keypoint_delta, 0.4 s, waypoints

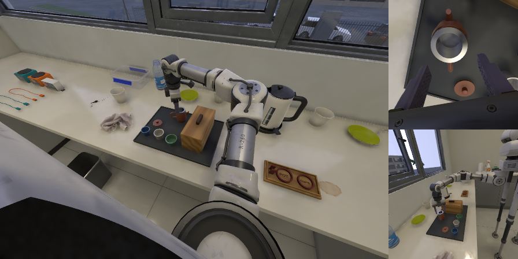R -97 482 585, 0 100 1, 22 1 -97, 65. Base. Camera 600, 0 75 66, 100 0 0

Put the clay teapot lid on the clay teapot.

R395530472504500501496500499
